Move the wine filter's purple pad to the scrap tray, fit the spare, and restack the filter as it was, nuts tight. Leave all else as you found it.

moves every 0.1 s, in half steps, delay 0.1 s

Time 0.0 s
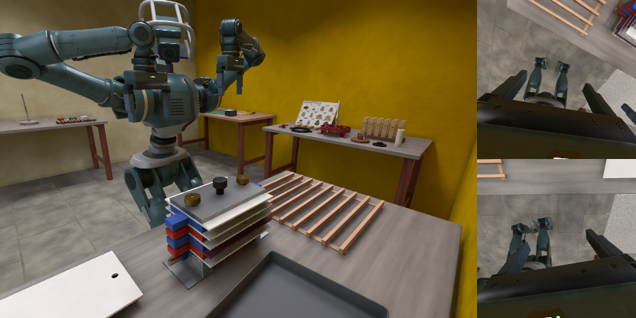C519 R437527420500600499446500416110e366489406 L496513476500600500447500415110e520471545

hold
R500496500 L500496500
R500482500e500482500 L500482500e500482500
R500466500e500464500 L500466500e500464500
R500454500e500454500 L498454499e500456500
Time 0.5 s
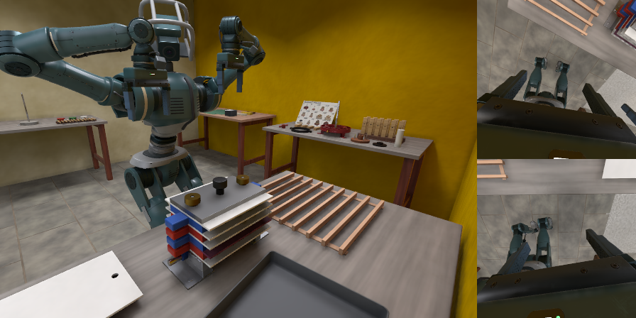C519 R437524420500600499446500416110e366487406 L496510476500600500447500415110e520469545

R500448500e501452503 L500448500e498456499
R500450500e501454503 L500450500e498456499
R500458500e500458500 L500458500e500458500
R500460500e500460500 L500460500e500458500
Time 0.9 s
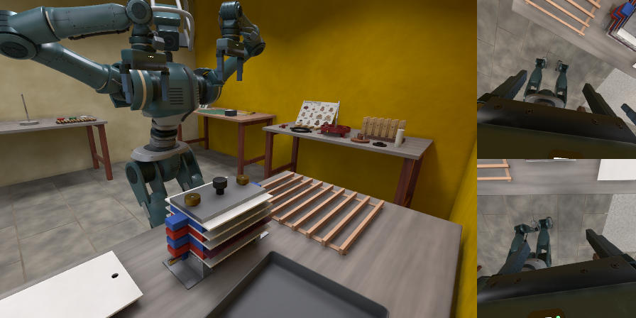C519 R437512420500600499446500416110e366474406 L496498476500600500447500415110e520457545

R500460500e500460500 L500460500e500460500
R500468500e501464498 L500466500e502462501
R500482500e499476496 L500482500e504472501
hold
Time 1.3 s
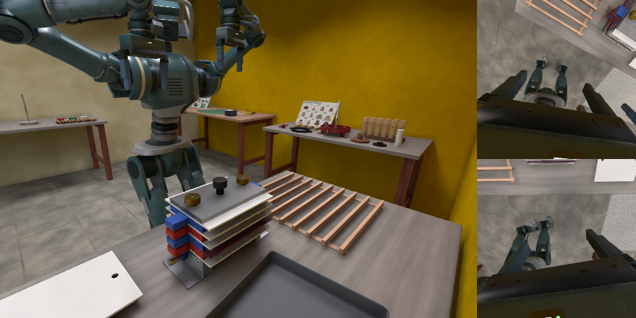C519 R437506420500600499446500416110e366468406 L496491476500600500447500415110e520451545

hold
hold
hold
hold
B502498499
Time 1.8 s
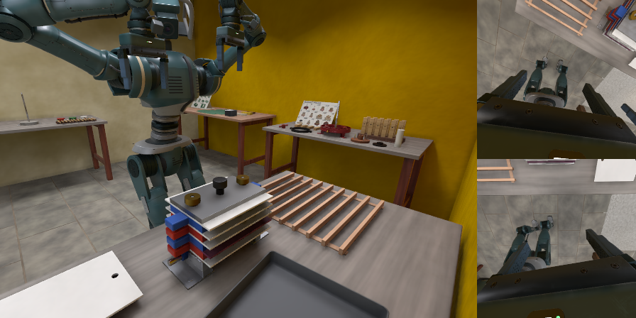C519 R437506420500600499446500416110e366467406 L496491476500600500447500415110e520449545

B506493496
B511486493
B516479490
B521473487
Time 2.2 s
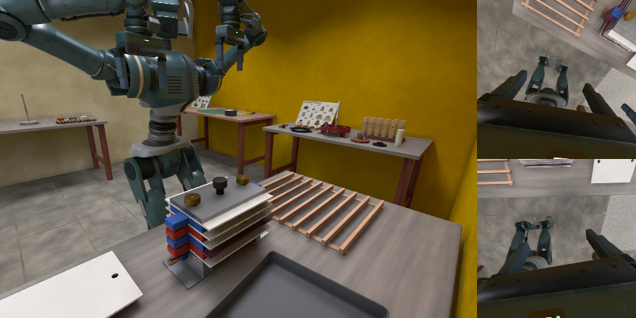C519 R436505415500600499445499416110e365467402 L496491470500600500446500416110e521449540

B524469485
B526467484
B527466483
B526467483
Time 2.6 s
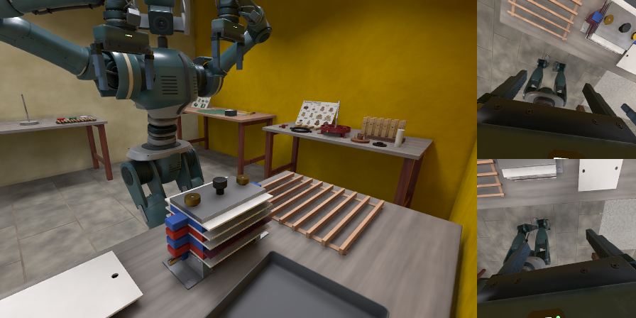C519 R433505397500600499441500419110e361467389 L494491449500600500442500419110e523449520

B524469484
B522473487
B518478489
B513484492
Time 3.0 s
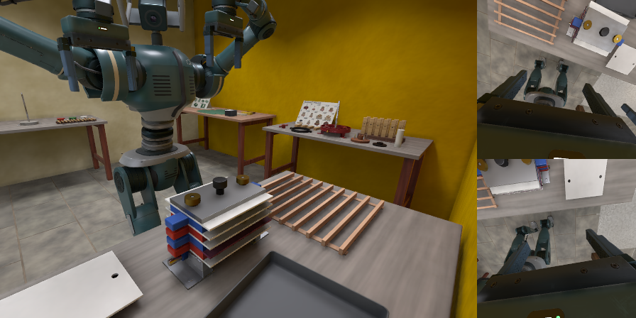C519 R428506378500600500437500422110e355467372 L492491427500600500438501422110e524449494

B507491495
hold
hold
hold
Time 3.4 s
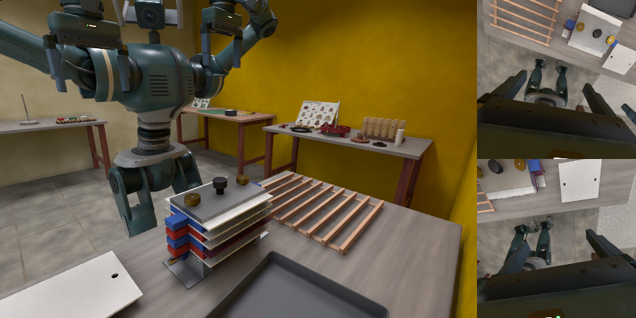C519 R427506375500600499437500423110e354467369 L492491424500600500437501422110e524449490

hold
hold
E505501
E524505
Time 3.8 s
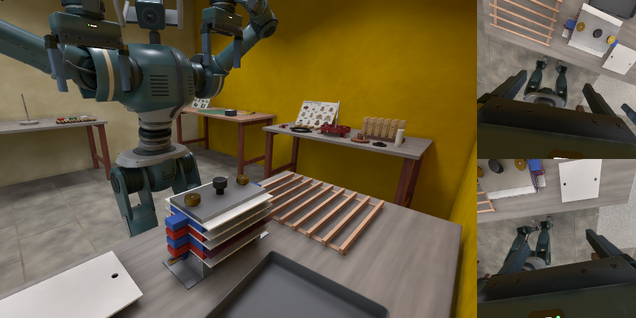C519 R427506376500600499437500423110e354467370 L492491424500600500437500422110e524449490

E547509
E560512
E551510
hold
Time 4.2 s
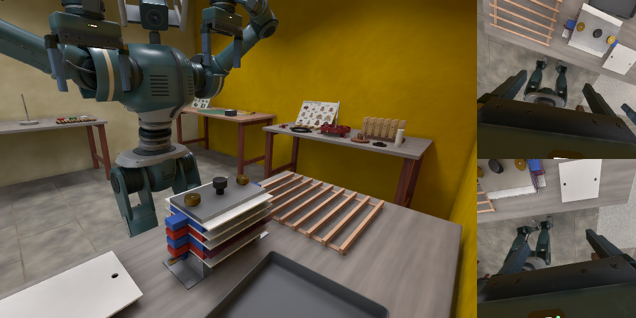C519 R427505376500600499437500423110e354467370 L492491424500600500437500422110e524449490

hold
hold
hold
hold
hold
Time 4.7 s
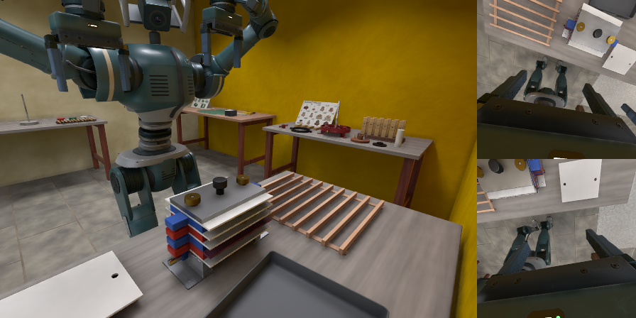C519 R427505376500600499437500423110e354467370 L492491424500600500437500422110e524449490

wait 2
L495502497498500504500
L488504494497500510500
L480506490496500516500
L473506486493502521500e509510500
L465506482492502525500e509512500
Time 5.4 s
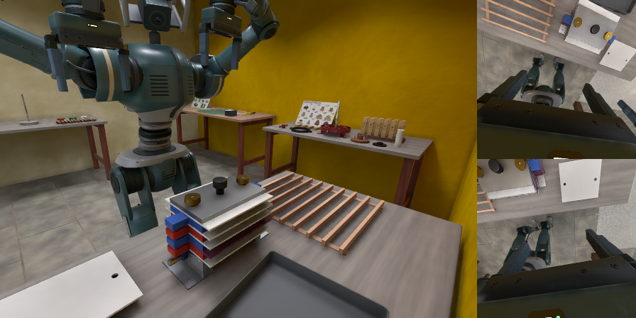C519 R427505376500600499437500423110e354467370 L489492423494600498437495422110e525451489

L457506478491500531500e513518500
L450502474489498539500e518524500
L448494471486496545500e520528501
L444486469486492549500e522534500
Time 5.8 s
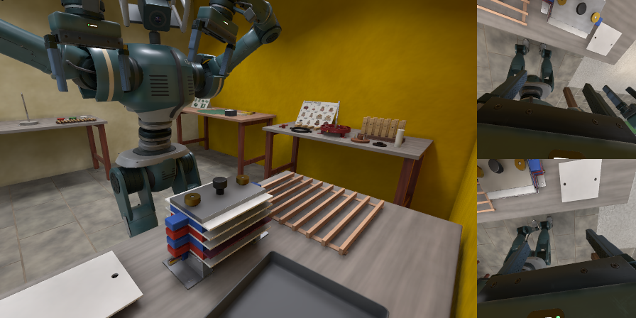C519 R427505376500600499437500423110e354467370 L479493417467594489442471424110e529456489

L442476465486490553500e524538501
L446464461483486559500e524540501
L455454456484482561500e525544504
L467442451486478565500e523548503
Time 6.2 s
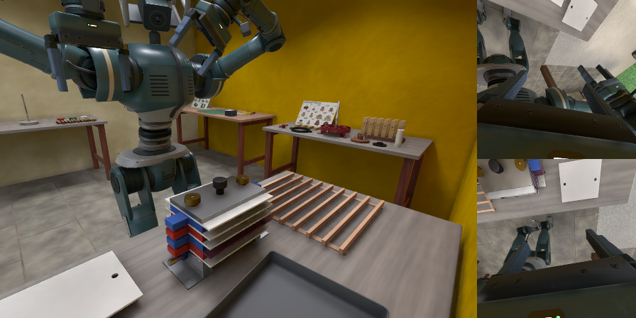C519 R427505376500600499437500423110e354467370 L468488410438575477463446425110e533462489

L483434446486474570500e523550503
L503430443490468571500e524556506
L527428440493462573500e522556509
L551434436496458572500e520556510
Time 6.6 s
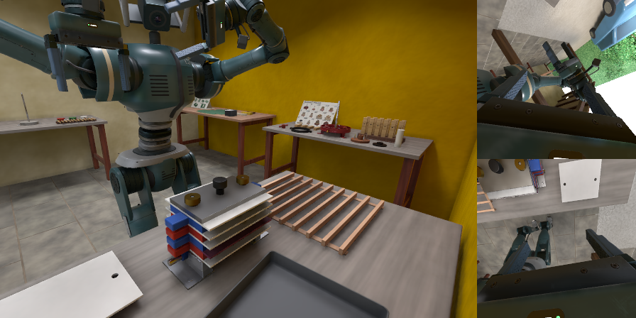C519 R427505376500600499437500423110e354467370 L464475398416533456510431428110e538473490

L567446431500454570500e515552506
L576466427506452566500e511550501
L575492422512452560500e504544488
L561522417519454550500e495530475
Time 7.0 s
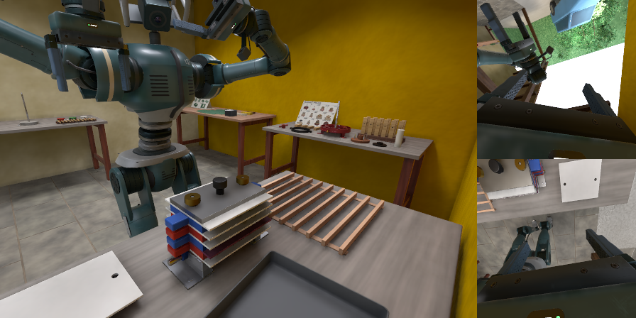C519 R427505376500600499437500423110e354467370 L477463384430492429565452441110e541484491

L540554415527454539500e487512464
L521582416534456526500e481508454
L507606427542458515500e477502450
L499628441548460507500e471496447
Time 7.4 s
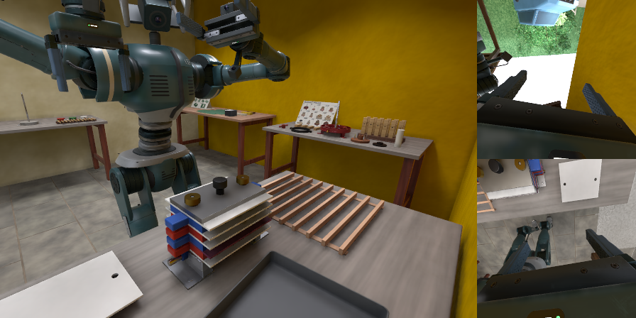C519 R427505376500600499437500423110e354467370 L487476364465493406593488466110e537489481

L493630461548462498500e469494448
L490614479547466488500e469494452
L497590494543470482500e470498457
L513566500539470482500e474504464
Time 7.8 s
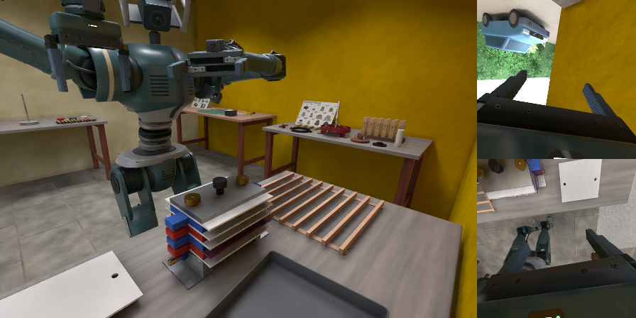C519 R427505376500600499437500423110e354467370 L486500357489523403599493488110e532488473

L537554503540470485500e476514467
L558560510543468491500e482522475
L567576519550468499500e482524477
L565588531556470504500e483528480
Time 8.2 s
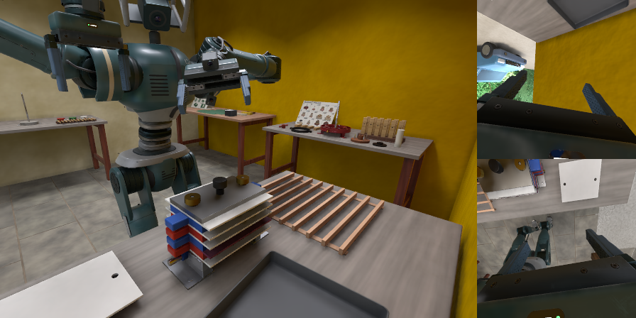C519 R427505376500600499437500423110e354467369 L495516358517555418598483509110e526492465

L554592544559476508500e487532482
L539590554557484512500e489532487
L528582559556490513500e489526490
L516572560554494517500e488522489
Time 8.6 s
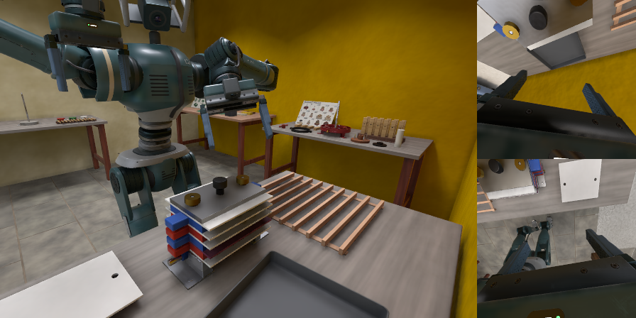C519 R427505376500600499437500423110e354467370 L505533367523582448597484517110e524498462

L505560559549498519500e488526489
L499548554542500519500
L496538547534502518500
L493528539528502515500
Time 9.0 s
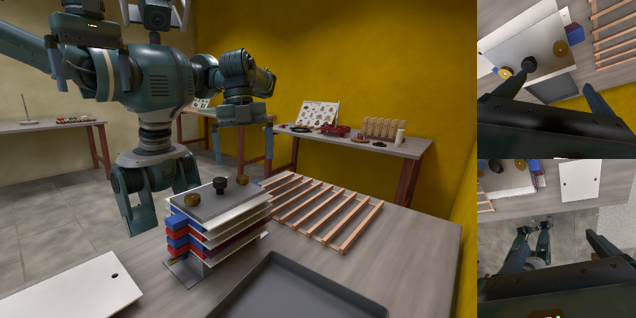C519 R427505376500600499437500423110e354467370 L507547379511598482599492515110e522503460

L493518530523502512500
L494512520515502510500
L497506510508502506500
L500502504
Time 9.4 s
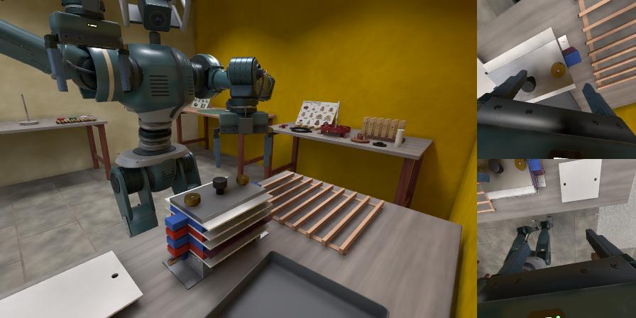C519 R427505376500600499437500423110e354467370 L505551386501600499599499512110e521505460

hold
hold
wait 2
R503502504503502499500
R507502508506504497500
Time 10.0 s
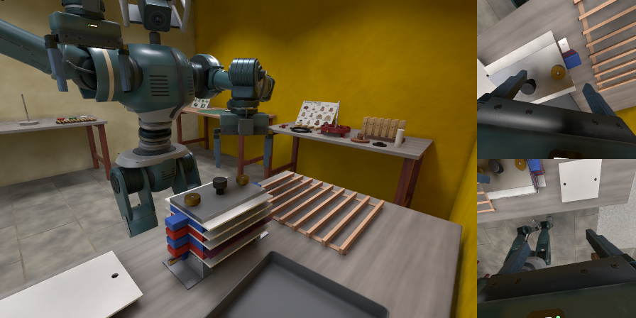C519 R427505376500600500437500423110e354467370 L505552387500600500599500512110e521505460

R511504513511506492500
R516506517514508489500
R522506523518512487500e494510499
R527504530524516483500e490510502
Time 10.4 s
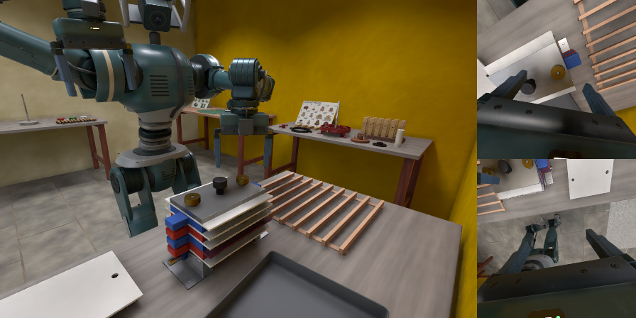C519 R431507380508599510432513428110e354469369 L505552387500600500599500512110e521505460

R532500534530518482500
R537498537534520482500
R542492540540526480500e494526495
R546482542545530478500e490528497
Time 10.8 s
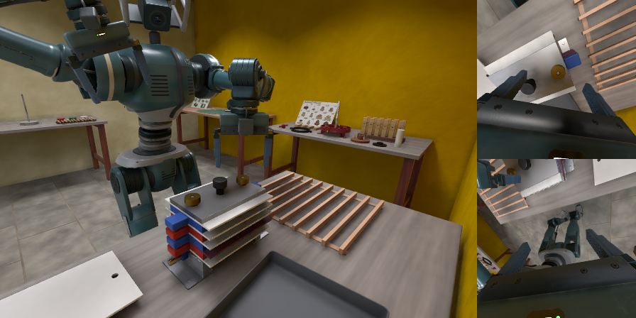C519 R438507387523593529426536443110e353472368 L505552387500600500599500512110e521505460

R550474542550532478500e490528497
R554464539556534479500e491532495
R558454532564538481500e492538494
R559444522570540482500e492542494
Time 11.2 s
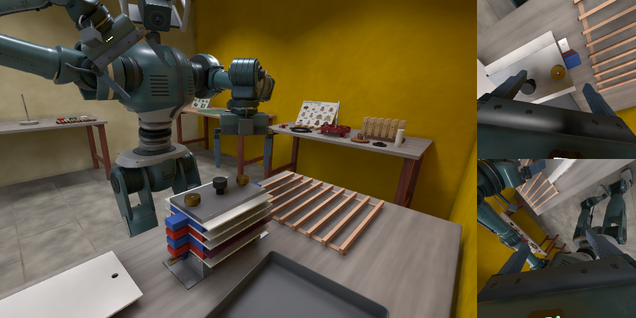C519 R449500395547571553425563482110e351478368 L505552387500600500599500512110e521505460

R558436510575542485500e495548493
R556428496582544489500e494548495
R557426478590544492500
R556430457595544495500
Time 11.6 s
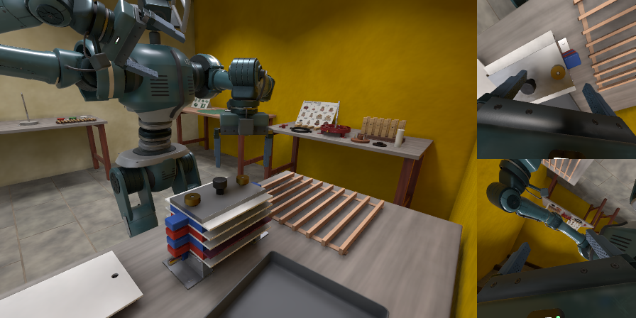C519 R462486396572528564436562545110e350487366 L505552387500600500599500512110e521505460

R553438437601542501500
R549450419606540503500e505548494
R546472402611538508500
R542498393615536513500
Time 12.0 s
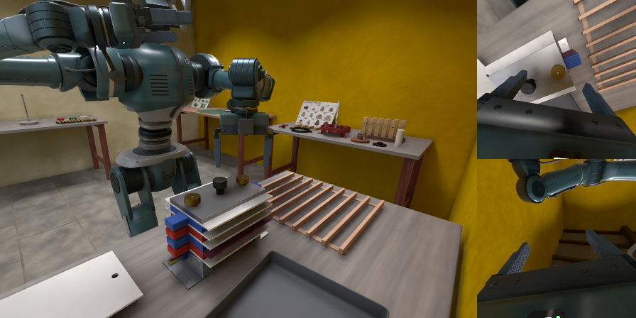C519 R473473382589485543457505590110e351497365 L505552387500600500599500512110e521505460

R542528389618534516500
R540558392620532520500
R538590405623530523500
R533620423623526528500
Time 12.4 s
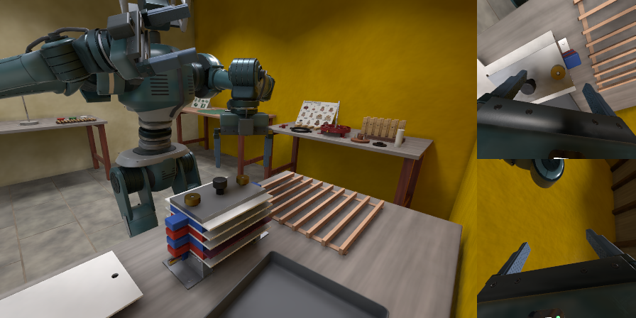C519 R482481358597478501482425564110e354509364 L505552387500600500599500512110e521505460

R530642446623524532500
R526658471626526536500
R522666498628528540500e542548493
R515658519625530540500e547534488
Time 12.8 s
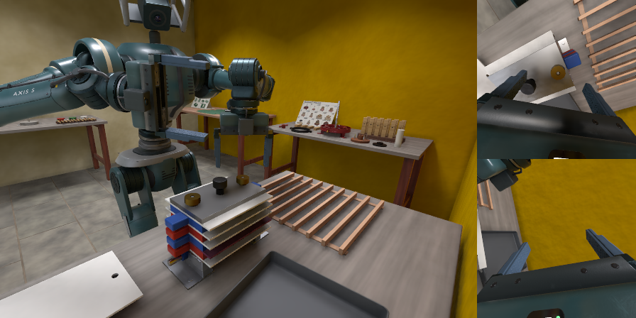C519 R489518349595522477512408463110e363522362 L505552387500600500599500512110e521505460

R507634531614534537500e547524488
R501608532601538535500e547518488
R497586528589540533500e545510487
R495566522576542531500e543502486
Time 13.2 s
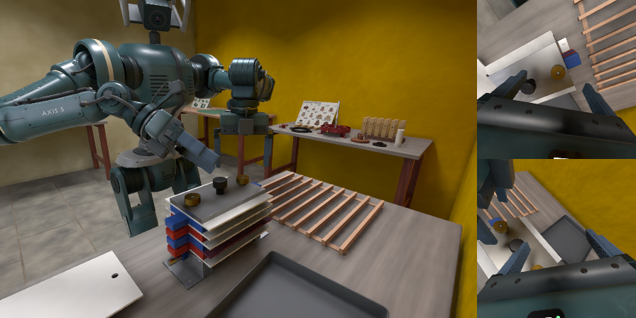C519 R491541355581556485512459410110e371526361 L505552387500600500599500512110e521505460

R495550518567546528500e543496486
R495538513559548529500e543492486
R494532511553550528500e543488486
R493524510547550527500e540486487
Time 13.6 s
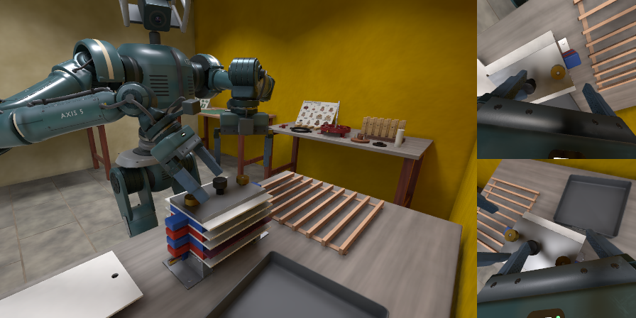C519 R490551358563577494482507402110e380525358 L505552387500600500599500512110e521505460

R489518508540550527500e538484488
R488514505535550527500e537482490
R488510505531548527500e534482491
R488506505525548526500e534480491
